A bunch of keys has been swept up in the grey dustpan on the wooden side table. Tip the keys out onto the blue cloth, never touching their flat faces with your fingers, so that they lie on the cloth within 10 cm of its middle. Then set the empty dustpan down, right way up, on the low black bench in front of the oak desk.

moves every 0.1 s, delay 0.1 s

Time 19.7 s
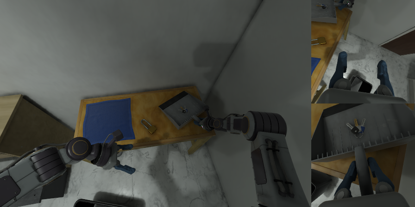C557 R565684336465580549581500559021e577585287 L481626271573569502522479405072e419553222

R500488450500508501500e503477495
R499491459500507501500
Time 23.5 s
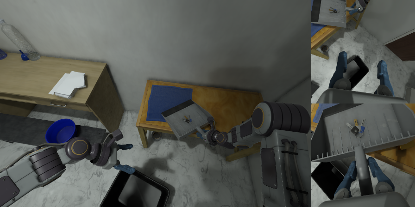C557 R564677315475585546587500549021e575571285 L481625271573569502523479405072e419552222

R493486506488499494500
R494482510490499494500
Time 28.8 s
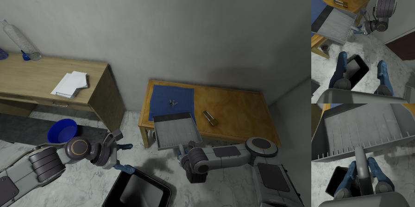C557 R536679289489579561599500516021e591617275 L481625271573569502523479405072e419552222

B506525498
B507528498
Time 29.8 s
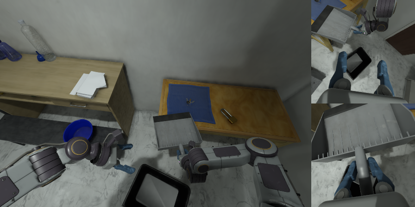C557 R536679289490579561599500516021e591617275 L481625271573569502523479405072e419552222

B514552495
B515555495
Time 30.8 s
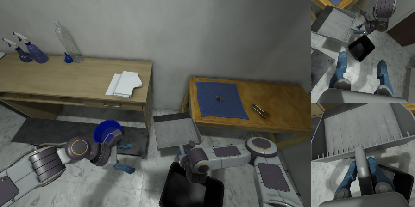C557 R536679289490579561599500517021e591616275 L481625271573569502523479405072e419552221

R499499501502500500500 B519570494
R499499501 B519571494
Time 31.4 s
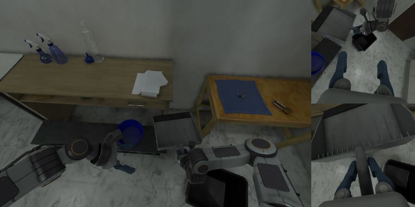C557 R536679290490578561599500516021e587617275 L481625271573569502523479405072e415552221

B520573493
B520573494
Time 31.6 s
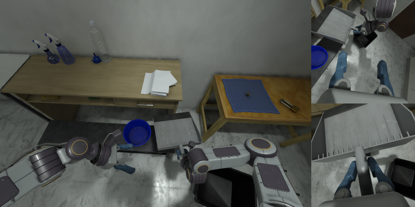C557 R536679289490578561599500516021e591617275 L481625271573569502523479405072e419552222

B520573494
B519573494
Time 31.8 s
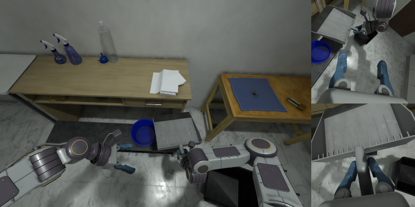C557 R536679289490578561599500516021e591617275 L481625271573569502523479405072e419552222

B519573494
B519572494
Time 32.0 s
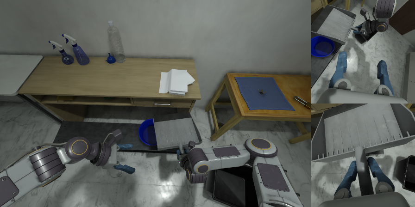C557 R536679289490578561599500516021e591617275 L481625271573569502523479405072e419552222

B519571493
B519570494
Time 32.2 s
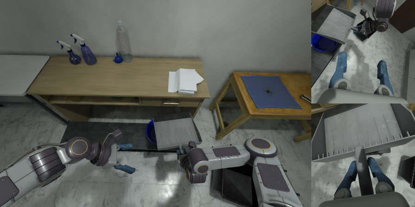C557 R536679289490578561599500516021e587617275 L481625271573569502523479405072e415552222

B519570494
B518569494
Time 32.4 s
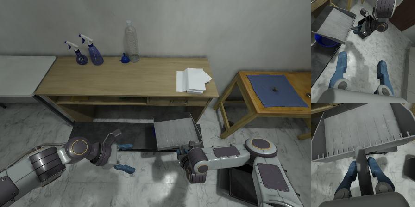C557 R536679289490578561599500516021e591617275 L481625271573569502523479405072e419552222

B518567494
B517565495
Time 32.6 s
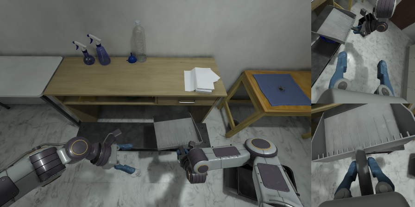C557 R536679289490578561599500516021e588617275 L481625271573569502523479405072e415552221

B517563495
B517562494
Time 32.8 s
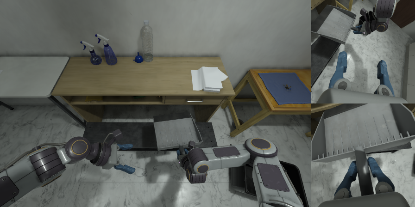C557 R536679289490578561599500516021e591617275 L481625271573569502523479405072e419552222

B516561494
B515559495
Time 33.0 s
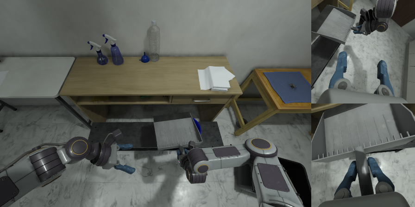C557 R536679289490578561599500516021e588617275 L481625271573569502523479405072e416552221

B515556496
B514554496
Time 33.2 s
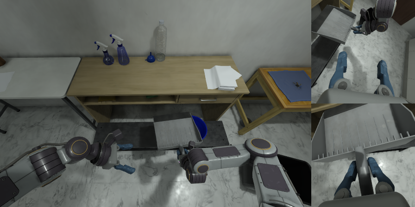C557 R536679289490578561599500516021e591617275 L481625271573569502523479405072e419552222

B514551495
B513549495
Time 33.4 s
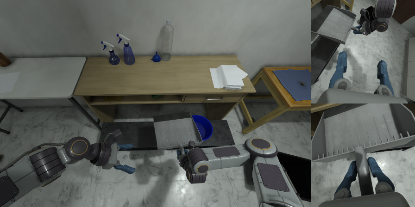C557 R536679290490578561599500516021e591617275 L481625271573569502523479405072e419552221

B512547496
B512544497
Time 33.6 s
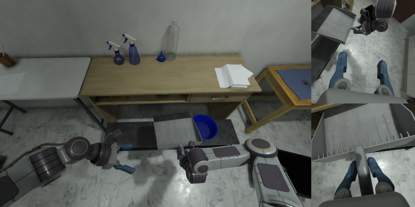C557 R536679290490578561599500516021e589617275 L481625271573569502523479405072e416552221

B511541497
B510538496
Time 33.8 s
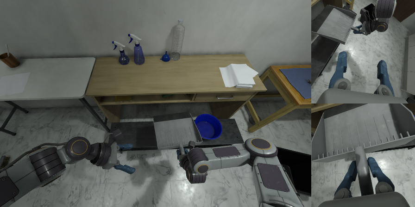C557 R536679289490578561599500516021e589617275 L481625271573569502523479405072e417552222

B509536496
B509533497
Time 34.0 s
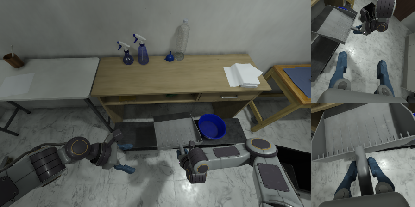C557 R536679290490578561599500516021e591617275 L481625271573569502523479405072e419552221

B508529498
B507526498
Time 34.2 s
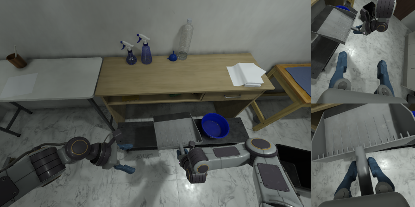C557 R536679289490578561599500516021e591617275 L481625271573569502523479405072e419552222

B506523498
B505520498
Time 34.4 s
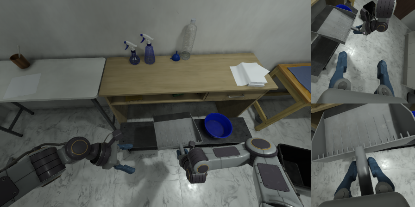C557 R536679290490578561599500516021e591617275 L481625271573569502523479405072e419552221

B504517499
B503513499
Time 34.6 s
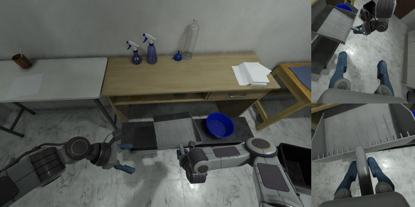C557 R536679289490578561599500516021e591617275 L481625271573569502523479405072e419552222

B503510499
B502507499
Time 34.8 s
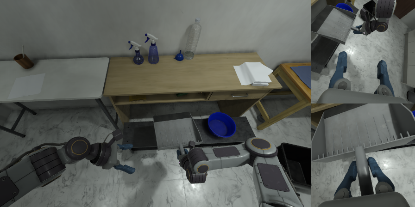C557 R536679289490578561599500516021e591617275 L481625271573569502523479405072e419552222

hold
hold
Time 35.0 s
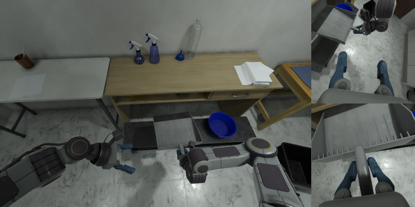C557 R536679289490578561599500516021e591617275 L481625271573569502523479405072e419552222

hold
hold
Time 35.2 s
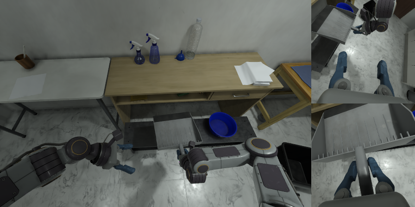C557 R536679289490578561599500516021e591617275 L481625271573569502523479405072e419552222

hold
R500500500
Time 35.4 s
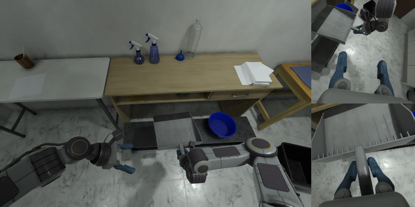C557 R536679289490578561599500517021e591617275 L481625271573569502523479405072e419552222

R500504500e500506499 L500505500e500505500
R500511500e500513499 L500512500e500512500
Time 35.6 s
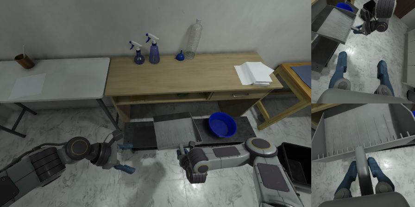C557 R536679289490578561599500516021e591617275 L481625271573569502523479405072e419552222

R500520500e500518501 L500521500e500520501
R500528500e502517503 L500528500e500526502
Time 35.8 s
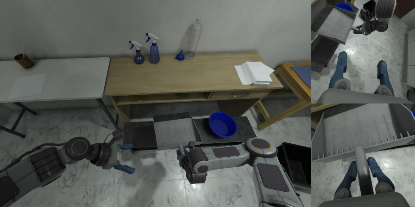C557 R536679289490578561599500516021e591617275 L481625271573569502522479405072e419552222

R501531501e502516504 L500531500e500529503
R501529501e502521502 L500529500e500528501
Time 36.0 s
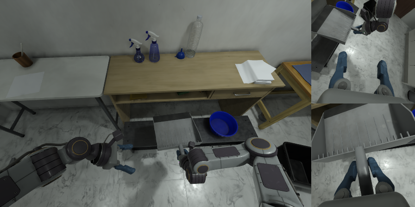C557 R536680289490578561599500517021e591617276 L481626271573569502522479405072e419553222

R501527501e501525501 L500528501e500527500
R500527500e500529499 L500527500e500528500
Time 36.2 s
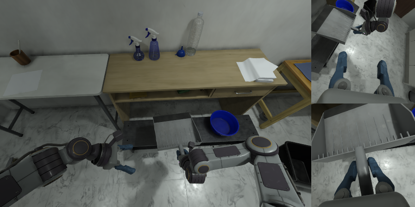C557 R536680289490578561599500516021e592616276 L481627271573569502522479405072e419554222

R500528500e500528500 L500528500e500528500
R500527500e500529499 L500527500e500528500
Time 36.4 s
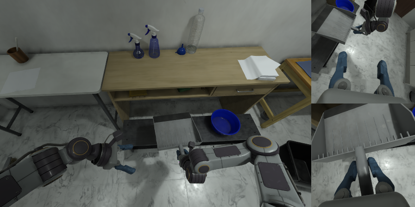C557 R536680289490578561599500516021e592615276 L481627271573569502522479405072e419553222

R500525500e500530499 L500526500e500527500
R500521500e499535496 L500522500e500525498
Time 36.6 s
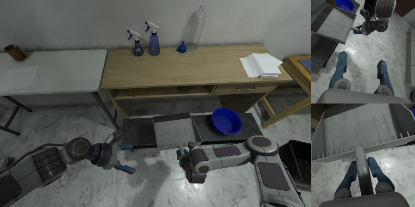C557 R536681289490578561599500516021e592615276 L481627271573569502522479405072e419553222

R500514500e498530496 L500515500e500518497
Re499518498
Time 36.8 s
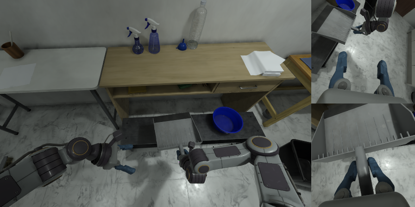C557 R536680289490578561599500517021e592616276 L481626271573569502522479405072e419553222

hold
hold
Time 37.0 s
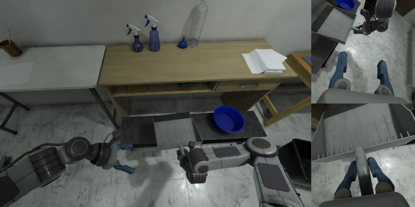C557 R536679289490578561599500517021e591617275 L481625271573569502523479405072e419552221

hold
hold
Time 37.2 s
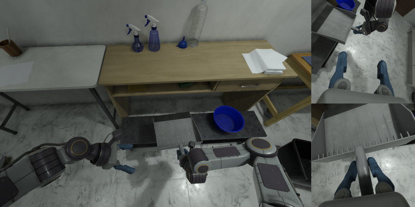C557 R536679289490578561599500517021e591617275 L481625271573569502523479405072e419552221

R499513501501501500500e502488505
R499526502501502500500e498480511
